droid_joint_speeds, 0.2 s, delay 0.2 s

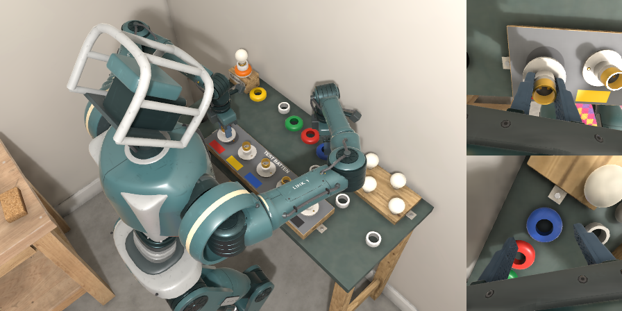R joints 86 14 -101 69 -94 78 -79, 548 -69 66, 5 -5 -100, -71 -71 0, 80. L joints 89 53 -106 129 -102 77 -112, 337 184 77, 0 0 -100, -17 -99 0, 27. Torso joints 391. Base. Camera -130 -609 1195, 30 50 -81, 76 -64 -11

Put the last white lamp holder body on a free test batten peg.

[0.00, 0.00, 0.00, 0.00, 0.00, 0.00, 0.00, 0.28, -0.04, -0.03, -0.02, -0.07, -0.04, -0.04, -0.03, 0.80, 0.000, 0.000, 0.000, 0.00]
